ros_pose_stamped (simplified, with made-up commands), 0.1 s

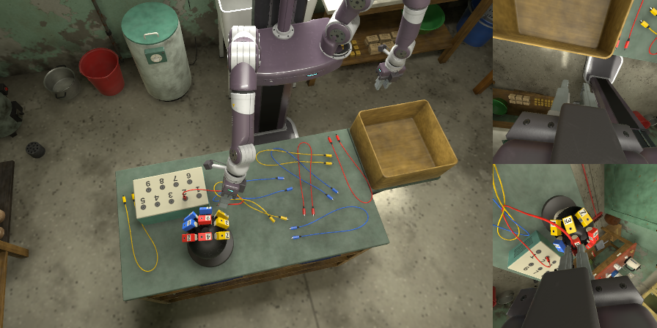R 603 -372 319, 34 -37 -86, 86 -24 44, 11. L 210 371 254, 0 0 -100, -1 -100 0, 26. Base. Camera 971 -378 1446, -40 9 -91, 21 98 1
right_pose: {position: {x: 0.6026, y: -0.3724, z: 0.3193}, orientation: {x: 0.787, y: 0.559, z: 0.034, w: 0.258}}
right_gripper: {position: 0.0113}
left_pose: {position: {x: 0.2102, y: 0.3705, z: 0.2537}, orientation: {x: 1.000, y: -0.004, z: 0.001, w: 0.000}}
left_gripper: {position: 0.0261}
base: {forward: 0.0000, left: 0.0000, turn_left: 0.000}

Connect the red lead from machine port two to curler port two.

right_pose: {position: {x: 0.6026, y: -0.4009, z: 0.3522}, orientation: {x: 0.862, y: 0.439, z: 0.066, w: 0.245}}
right_gripper: {position: 0.0003}
left_pose: {position: {x: 0.2103, y: 0.3708, z: 0.2536}, orientation: {x: 1.000, y: -0.004, z: 0.001, w: -0.001}}
